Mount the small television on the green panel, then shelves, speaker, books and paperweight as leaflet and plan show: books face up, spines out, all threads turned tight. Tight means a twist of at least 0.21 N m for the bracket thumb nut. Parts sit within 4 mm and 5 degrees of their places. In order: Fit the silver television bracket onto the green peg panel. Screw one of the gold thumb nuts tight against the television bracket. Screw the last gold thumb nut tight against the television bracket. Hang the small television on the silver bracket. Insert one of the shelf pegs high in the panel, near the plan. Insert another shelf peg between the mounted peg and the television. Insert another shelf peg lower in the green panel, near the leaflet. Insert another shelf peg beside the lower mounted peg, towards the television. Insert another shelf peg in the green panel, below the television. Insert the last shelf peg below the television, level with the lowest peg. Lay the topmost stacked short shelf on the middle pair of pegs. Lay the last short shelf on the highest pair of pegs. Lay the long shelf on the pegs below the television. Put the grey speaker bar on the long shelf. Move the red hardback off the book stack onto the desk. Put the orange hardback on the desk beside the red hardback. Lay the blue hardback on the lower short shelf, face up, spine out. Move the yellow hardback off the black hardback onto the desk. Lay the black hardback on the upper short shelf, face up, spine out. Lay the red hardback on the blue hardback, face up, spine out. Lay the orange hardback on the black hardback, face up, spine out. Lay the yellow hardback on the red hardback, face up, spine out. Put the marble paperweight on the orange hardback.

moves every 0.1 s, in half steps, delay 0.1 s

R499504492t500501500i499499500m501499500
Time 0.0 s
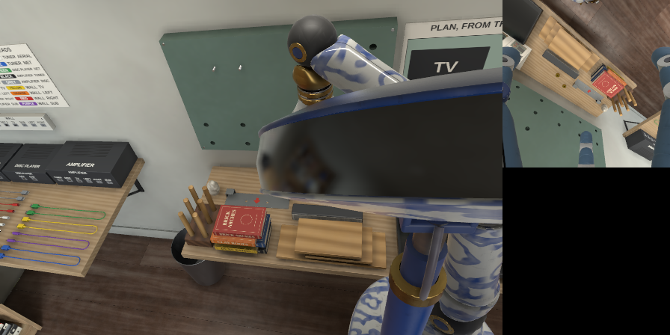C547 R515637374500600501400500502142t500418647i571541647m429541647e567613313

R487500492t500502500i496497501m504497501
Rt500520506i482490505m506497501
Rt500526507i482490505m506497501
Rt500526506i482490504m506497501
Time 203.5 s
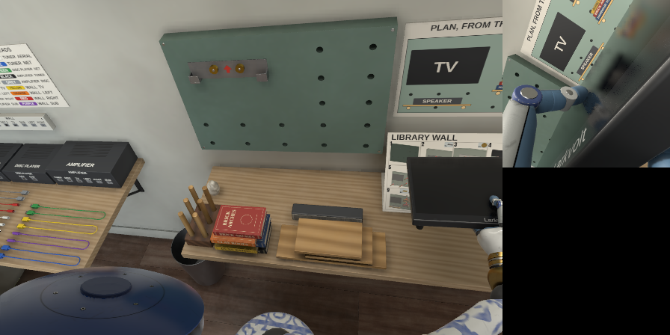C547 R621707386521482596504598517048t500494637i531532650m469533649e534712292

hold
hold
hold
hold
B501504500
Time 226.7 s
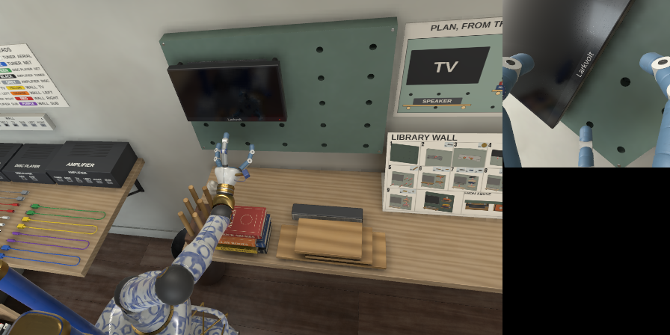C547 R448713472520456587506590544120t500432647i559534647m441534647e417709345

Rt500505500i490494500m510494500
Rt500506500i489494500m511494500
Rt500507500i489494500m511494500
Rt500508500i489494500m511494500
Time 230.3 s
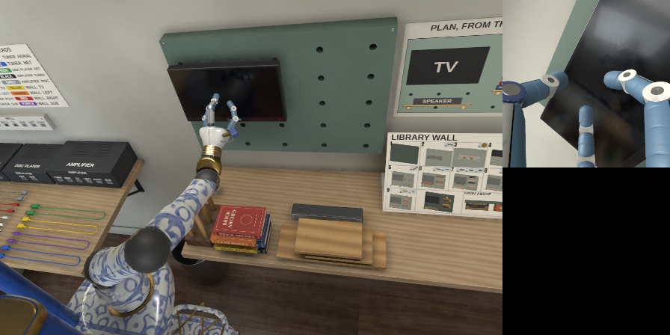C547 R449667472520456587506590544046t500469647i527515647m474515647e418663344

hold
hold
hold
B499498500
B497495500
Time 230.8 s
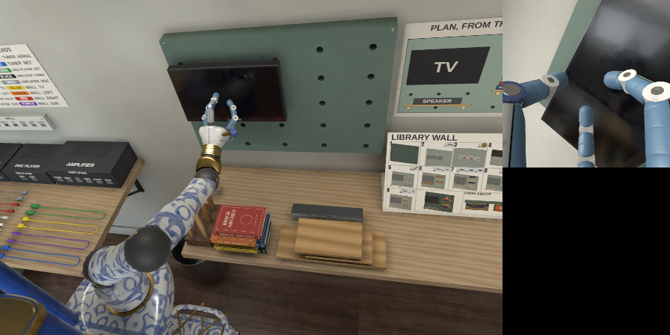C547 R448667472520456587506590544046t500469647i527515647m474515647e419662344

B494490500
B492485501
B490480501
B487475501
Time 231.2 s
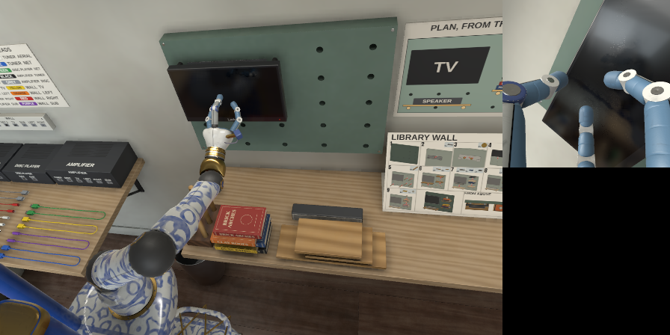C547 R453667469520456587506590544046t500469647i527515647m474515647e422662341

B485471501
B483468501
B481466502
B480463502
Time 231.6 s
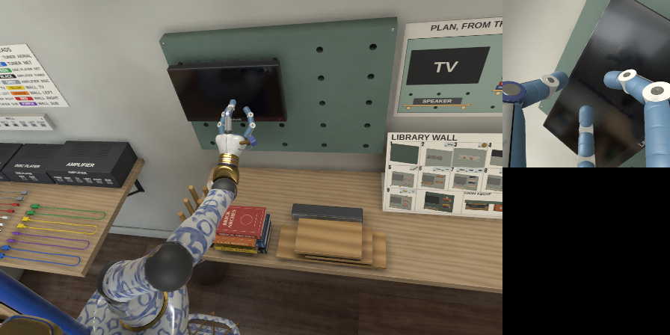C547 R464667459520456588506590544046t500469647i527515647m474515647e433662333

B479460501
B478459501
B478459502
B478459502
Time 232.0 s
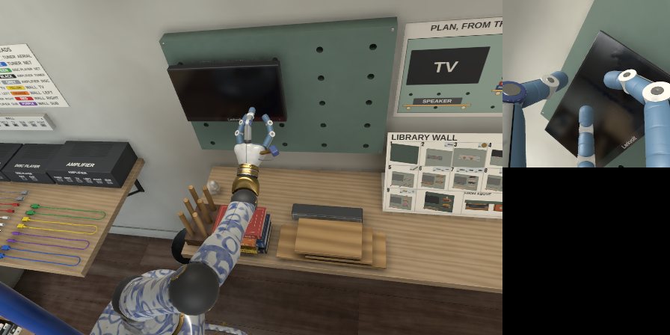C547 R478667447519456588506590544046t500469647i527515647m474515647e447662321

B478459502
B479460501
B480462501
B481465502
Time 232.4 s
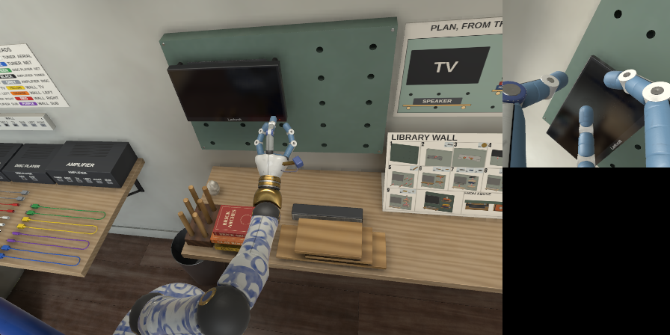C547 R493667435519456588505590544046t500469647i527515647m474515647e463662308

B482467502
B484471501
B487475501
B489479501
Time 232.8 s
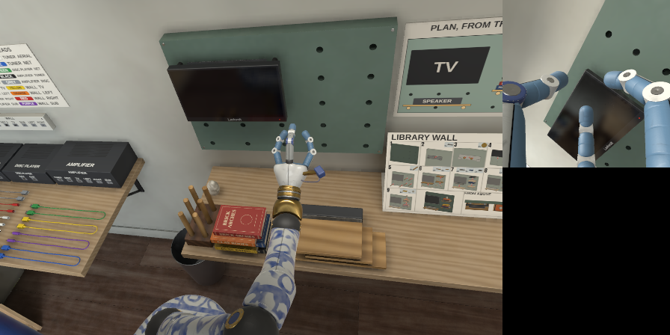C547 R504667425519456588505590544046t500469647i527515647m474515647e475662298

B491484500
B494489500
B497494500
hold
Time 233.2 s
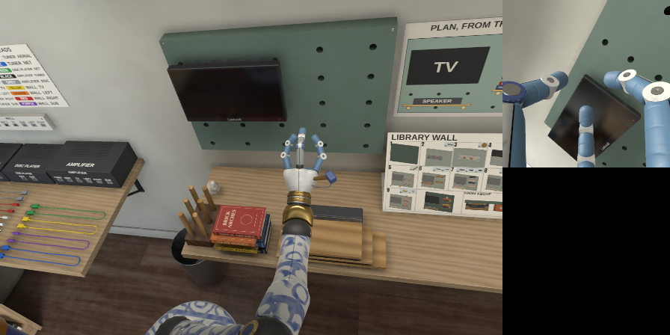C547 R509667421518456588505590544046t500469647i527515647m474515647e481662293

hold
hold
hold
hold
R483500521496496491500
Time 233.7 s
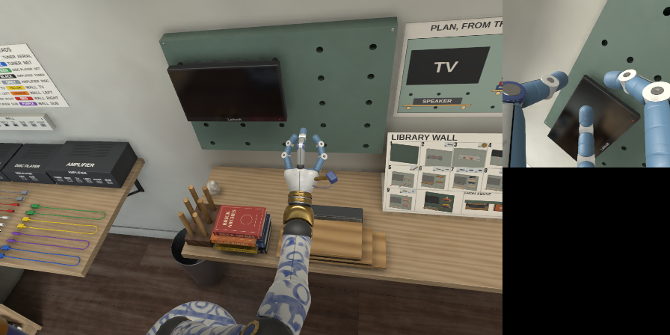C547 R509667421518456588505590544046t500469647i527515647m474515647e482662292

R464502546491490482500
R449506564490484474500
R437508568487482468500
R424510567486480467500
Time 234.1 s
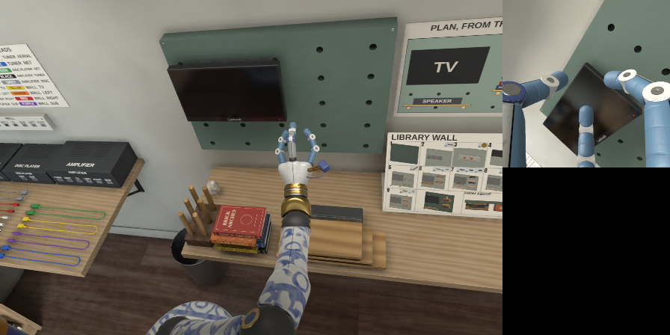C547 R502667429507459591513591540046t500469647i527515647m474515647e483662299

R416512565488478466500
R413514559490476465500e503498549
R412518553489476463500e501498548
R407520546491474462500e496496548
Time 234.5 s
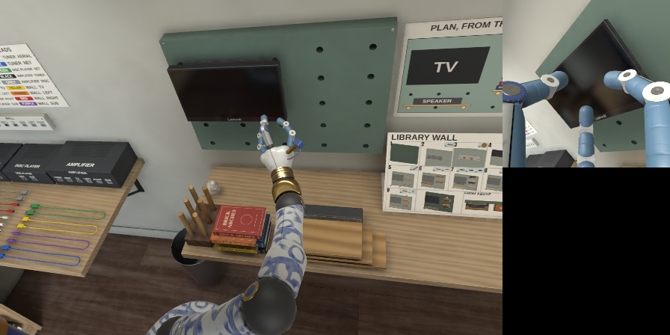C547 R484670444483468593530588536046t500469647i527515647m473515647e484660310

R404524541493472461500
R404528537493472461500
R403528528495470461500
R402532522495468458500
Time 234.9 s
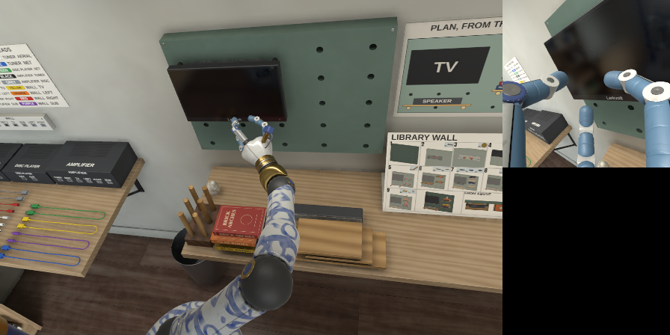C547 R462676453457481588547579539046t500469647i527515647m473515647e482659321

R404536517497466457500
R402540509498464454500
R405544501500462453500
R408548493502458453500
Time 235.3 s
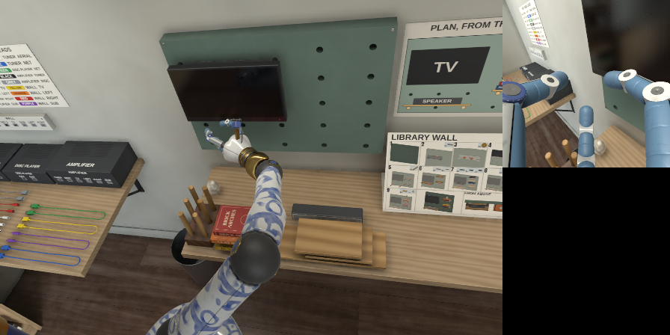C547 R440684457434501575559562552046t500469647i527515647m473515647e477657333

R412554487504456452500
R417558480505454449500
R425558472506450448500
R435560466509448449500
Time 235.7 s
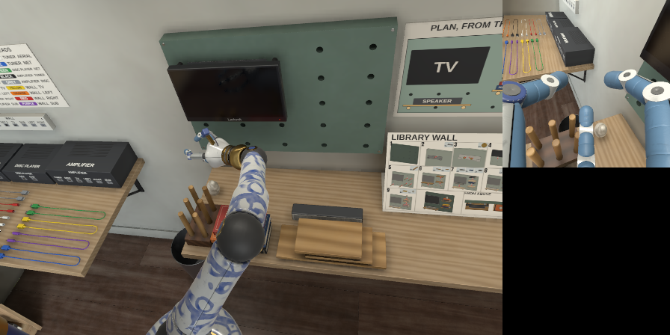C547 R420697453418526551557537573046t500469647i527515647m473515647e470655344

R443562465511448448500
R456562463512448450500
R467560463512448450500
R477558465513446452500
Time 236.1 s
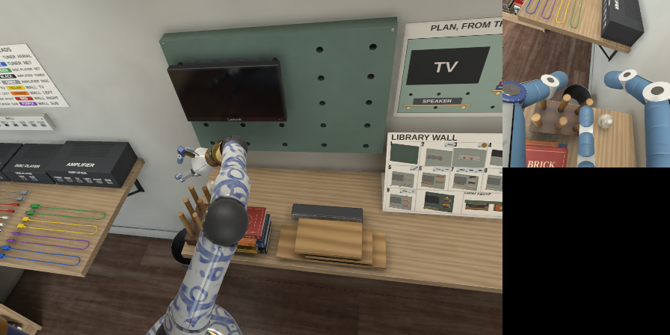C547 R407712445419555522534512593046t500469647i527515647m473515647e462654353

R483558464514446451500
R492556469515446453500
R498552472515444453500
R502552477515444453500
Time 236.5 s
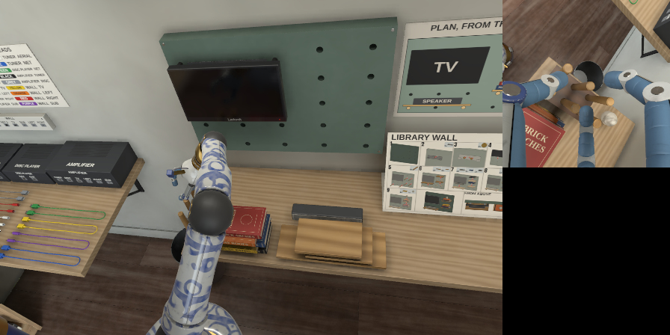C547 R404725436439579501495495600046t500469647i527515647m473515647e454653358

R506548480516446455500
R508544485517448457500
R507540488515450457500
R506532493515456462500
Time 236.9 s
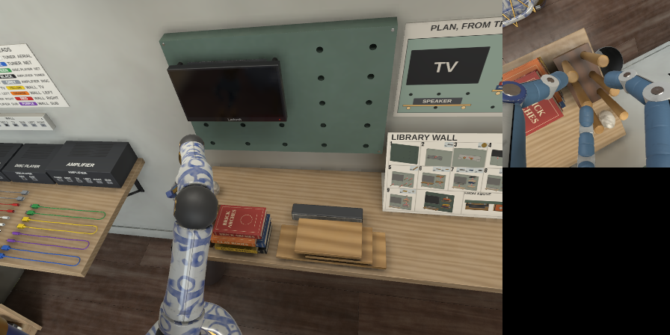C547 R406737432470595493453491588046t500469647i527515647m473515647e446652361

R505526496513462467500
R503520496510470475500
R501514497508480480500e487496502
R499508498506490488500e496498500
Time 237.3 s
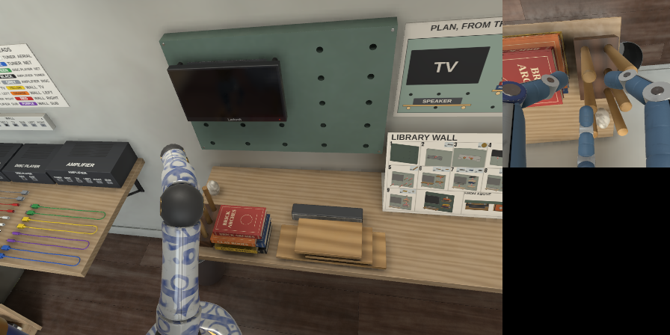C547 R408744431495600498429498570046t500469647i527515647m473515647e439650362

Re498500501
R500500500
hold
R500502500t500503500i497498500m503498500
R496516497498498501500t500505500i495497500m505497500
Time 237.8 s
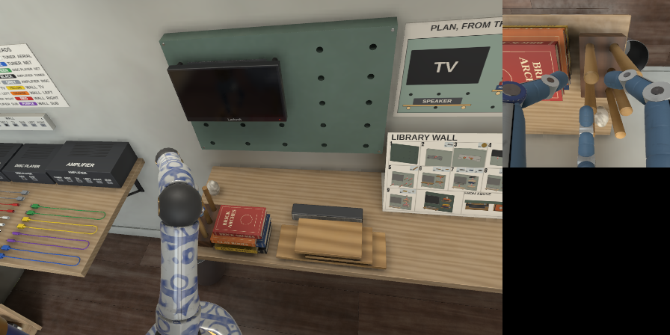C547 R408745431500600500425500567046t500469647i527515647m473515647e438650362

R491532495t500505500
R489538496t500505500i495497500m505497500
R492538497t500505500i495497500m505497500
R496534497t500505500i495497500m505497500
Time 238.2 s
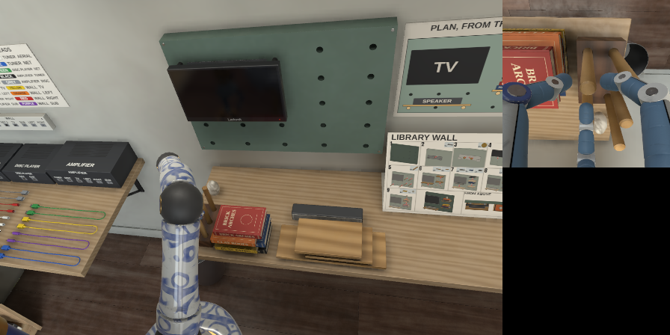C547 R407750430500600499425501566035t500474647i522513647m478513647e438652364

R499530498t500505500i495497500m505497500
R500516500t500505500i495497500m505497500
R500504500t500505500i495497500m505497500
Rt500505500i495497500m505497500
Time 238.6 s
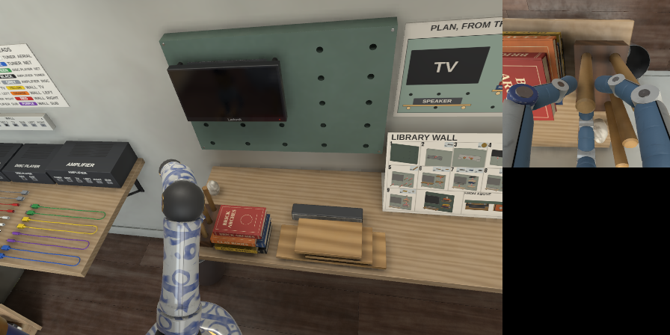C547 R406757430500600499425500566022t500481647i516509647m484509647e438654367

Rt500505500i495497500m503498500
Rt500507496i490494494m510494494
Rt500514492i481489487m519489487
Rt500520488i474485481m526485481
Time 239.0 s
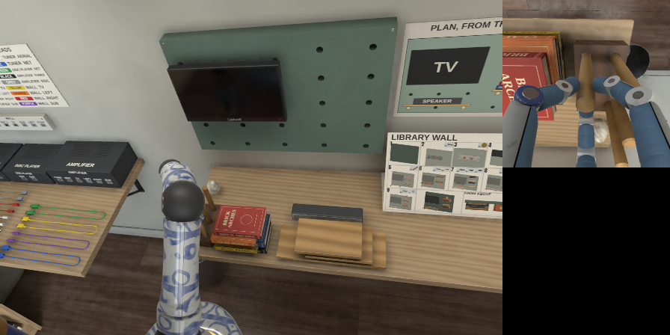C547 R406756430500600500425500566016t500484647i513508648m486508648e438653367

Ri476486482
Ri476487483
hold
hold
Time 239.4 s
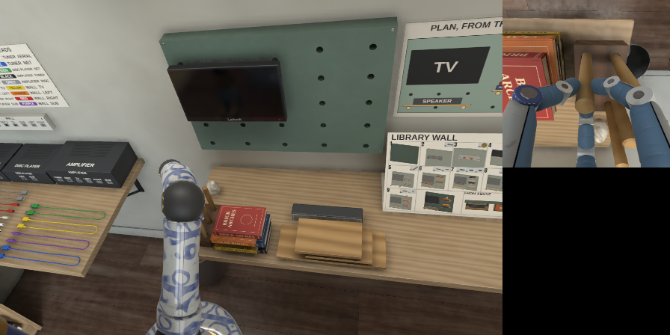C547 R406757430500600500425500566014t500485646i512507646m487507646e438654367

R500474500
R500446500
R502432499
R507428501
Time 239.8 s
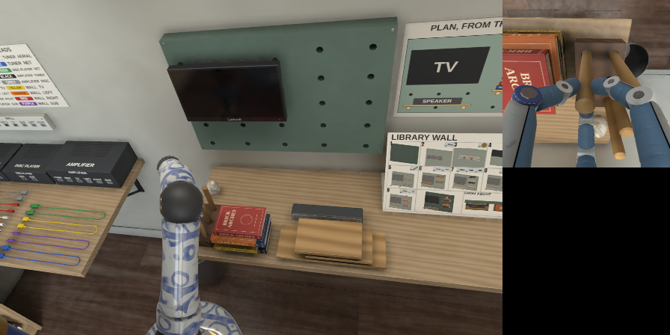C547 R406751430500600500425500566014t500485646i512507646m487507646e438651364

R521420508
R536412511
R553412513
R564418509
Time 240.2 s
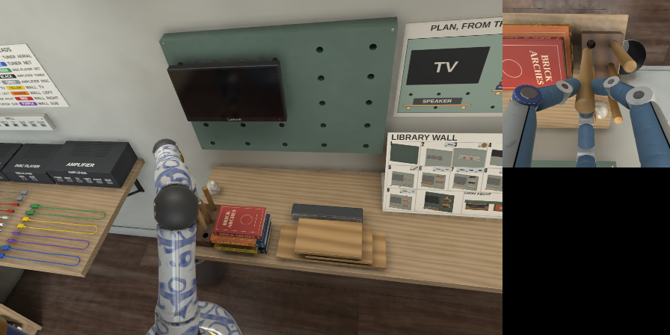C547 R411733431500600500425500566014t500485646i512507646m487507646e438647358

R572424508
R580428504
R586434504
R589440500
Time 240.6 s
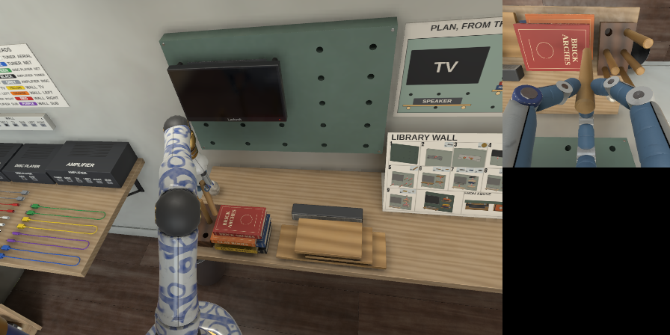C547 R426716433499600500425499566014t500485646i512507646m487507646e441645353

R590446499504502498500e525500484
R594450497512502497500
R596454497520500495500
R595456495525500492500
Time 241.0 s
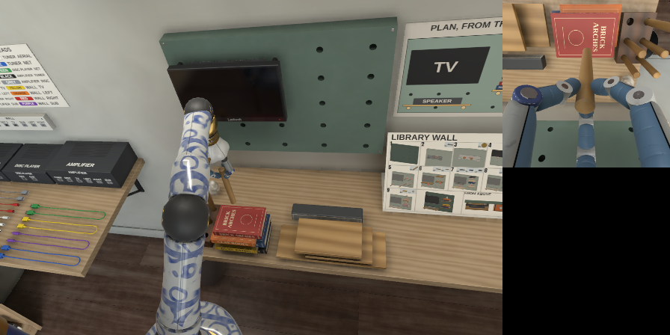C547 R446704433500600504425497566014t500485646i512507646m487507646e446644349

R598460491529500491500
R598462491531500492500
R599466490532500493500
R600468492532500493500
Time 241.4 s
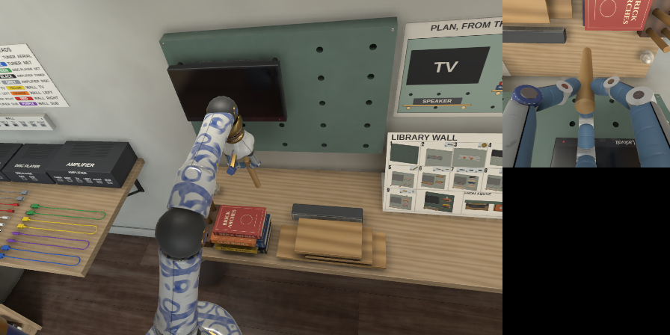C547 R467695432505597525425487564014t500485646i512507646m487507646e446640337

R600470492532502493500
R600474492533502491500i477486484
R601474494533500491500e519500465
R601476494534500493500
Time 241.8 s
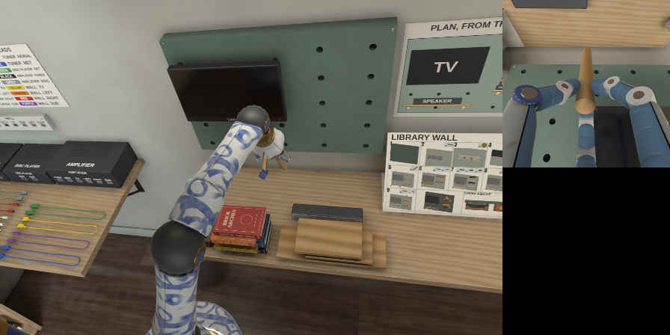C547 R489688432510587548424475560013t500485646i512507646m487507646e446638329

R606480494536500492500
R603482498536500492500
R602482500539500493500
R603484502540500492500
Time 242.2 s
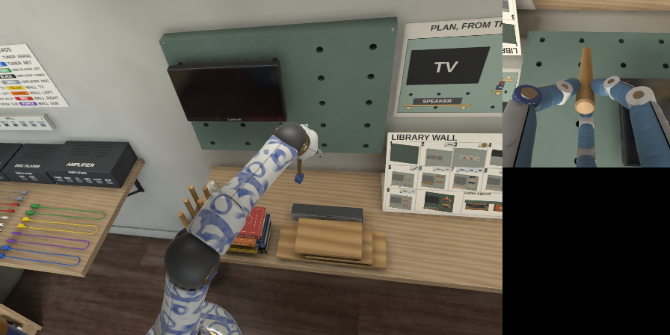C547 R512683431514571568422465552013t500485646i512507646m487507646e455640323

R604484504542500491500
R601484507544500490500
R597486514547500491500
R590488517549500490500
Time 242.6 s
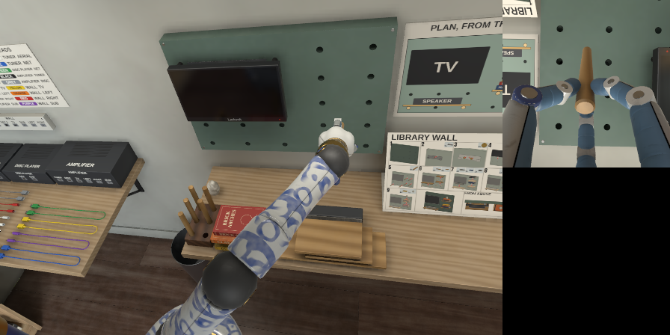C547 R535679432518547587420456540013t500485646i512507646m487507646e471649316

R577490523547500491500
R563490525545500492500
R543492526539500493500
R528496522531500494500
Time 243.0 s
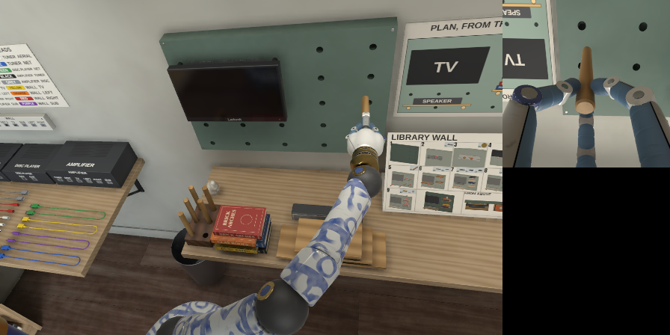C547 R553675437521515597417451525013t500485646i512507646m487507646e491669311

R511498515518500496500
hold
hold
R498500501503498501500
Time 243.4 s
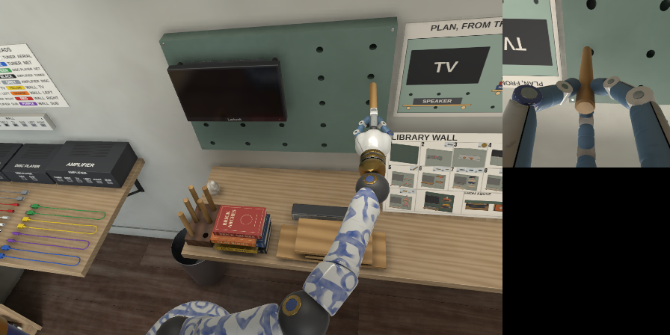C547 R557674439521501598415450519013t500485646i512507646m487507646e498681311

hold
hold
R498494519504500498500m524485482
R498490534506500499500
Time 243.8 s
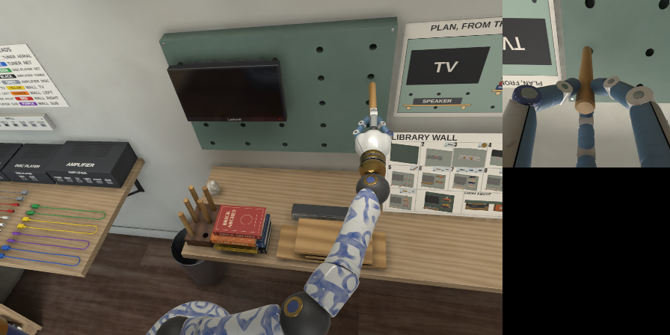C547 R557674439521500598415450518013t500485646i512507646m487507646e498682311

R501494535506500499500
R502496523
R501498517
R501498517
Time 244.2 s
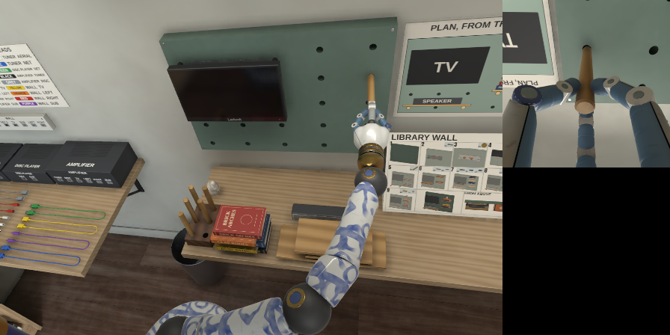C547 R557673445520497598415450516013t500485646i512507646m487507646e499684317

hold
R500502513
hold
hold
R498502505
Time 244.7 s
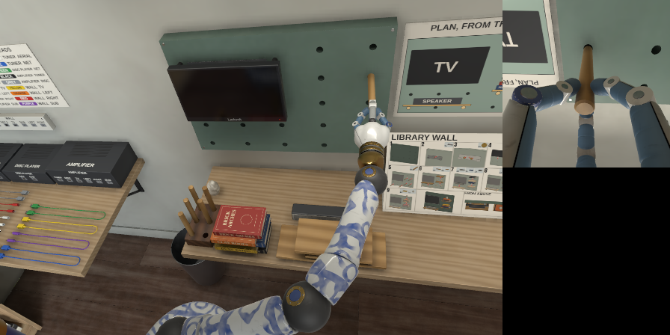C547 R557672446521497598415450516013t500485646i512507646m487507646e499684318

R496502497
R496500491
R495498485
hold
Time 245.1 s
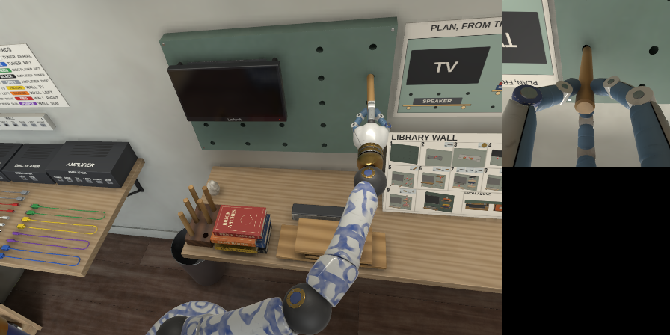C547 R557673445521497598415450516013t500485646i512507646m487507646e499684316

R498500496
hold
hold
hold
hold
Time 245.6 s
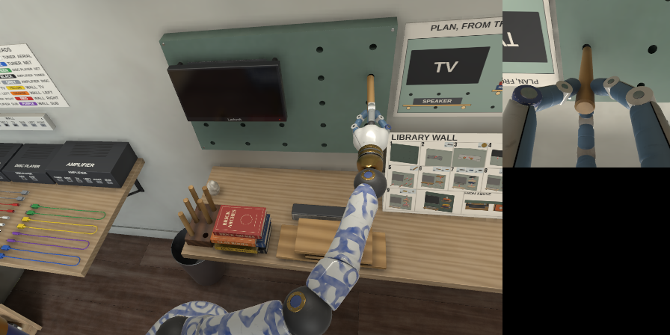C547 R556673444521497598415450516013t500485646i512507646m487507646e499684314

R502502499
R505504502
R504502509
R502500514
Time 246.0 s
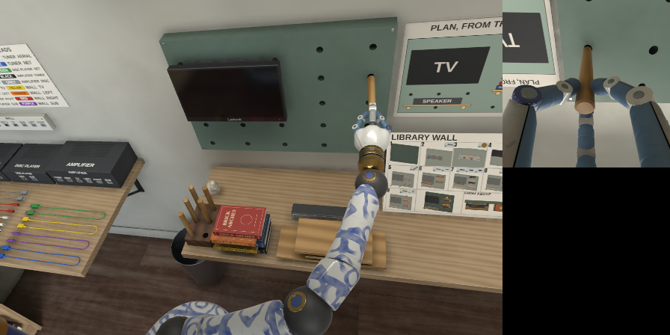C547 R557673444521497598415450516013t500485646i512507646m487507646e499685315

R503500516
R502500514
R501500511
hold
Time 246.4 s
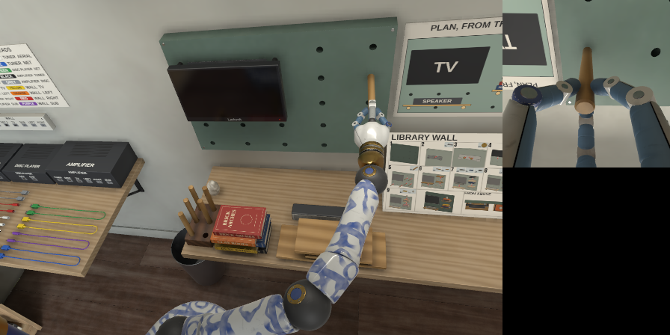C547 R558673447520497598415450516013t500485646i512507646m487507646e500685318

hold
hold
R503498516
R507498532
R506500537
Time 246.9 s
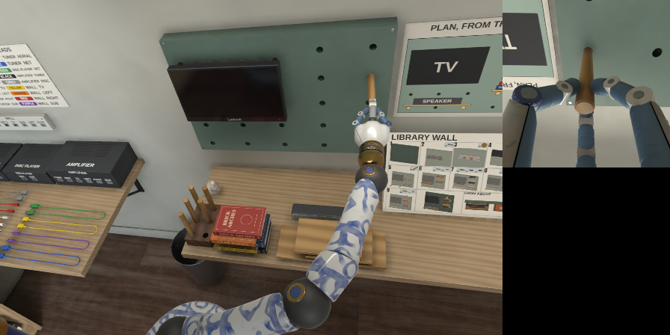C547 R558673449520497598415450516013t500485646i512507646m487507646e499685321

R506500531
R503498521500502500500
R503500516
R503500512
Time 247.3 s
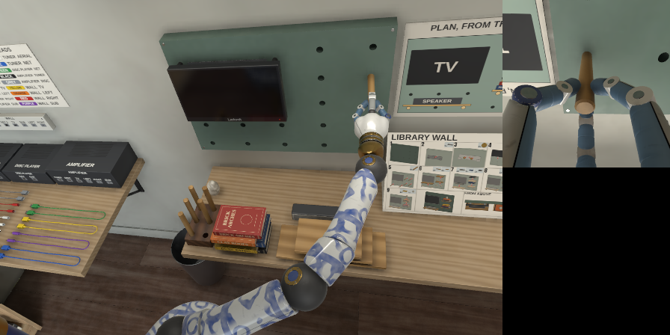C547 R559673456521497598415450516013t500485646i512507646m487507646e499686329

R503500512
hold
hold
R501502502
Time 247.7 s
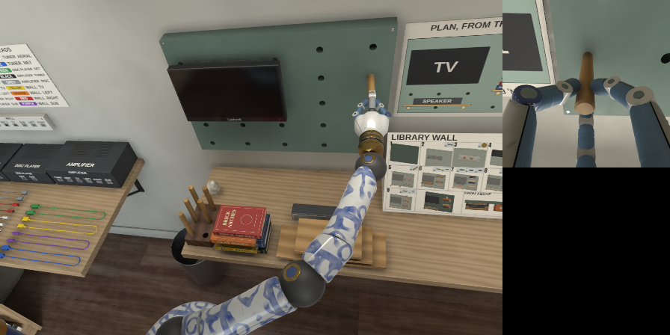C547 R559673457521497598415450517013t500485646i512507646m487507646e498686331

hold
R502500504
Rt499519489i478486485
R501500502
hold
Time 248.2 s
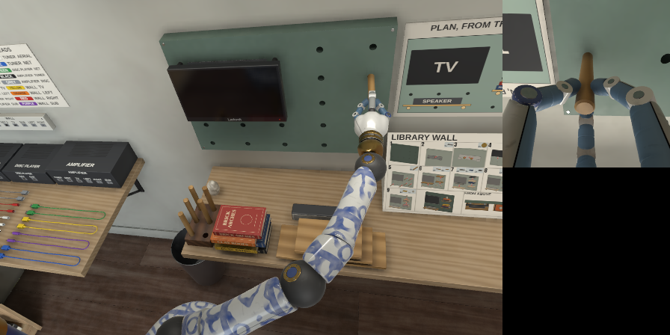C547 R559673456521497598415450517013t500485646i512507646m487507646e498686330

R501500502
hold
R500500500
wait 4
R501500502t499511495i487492493m514491492
R503500505t500501500i499499500m501499500
R502500508t500499500i501500500m499500500
R502500508t500498500i501500500m499501500
